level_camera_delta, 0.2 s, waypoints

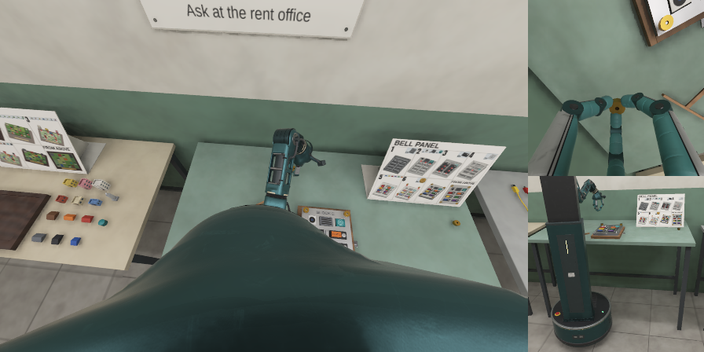R 131 703 411, 0 100 0, -90 0 -45, 17, tips 0 -14 152, 15 9 151, -16 9 153. Base. Head -7 62. Camera 1706, 0 88 47, 100 0 0

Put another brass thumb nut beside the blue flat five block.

R500500499500500500485t499520489i474491485m533480474 B454499510
